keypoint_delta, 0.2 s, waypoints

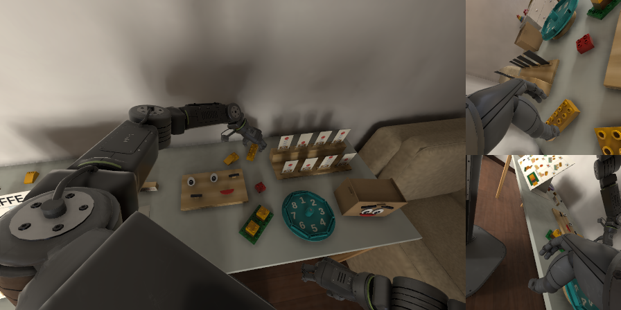R 212 560 41, -1 100 0, -82 0 58, 47, tips 13 9 104, 20 68 105, 5 69 105, -9 34 55, -18 32 50. L 88 586 528, 10 97 23, -93 1 37, 54, tips 13 -6 105, 20 -72 105, 5 -73 105, -9 -34 55, -18 -33 50. Base. Head 31 50. Camera 1406, 0 77 64, 100 0 0

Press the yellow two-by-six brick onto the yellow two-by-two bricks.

R501500500495500502503500497t500499500i500500500m500499500r500500500l500500500 L500512508503500501495500505t500500500i501500500m500500500r500500499l500500500 B500500500 E496499
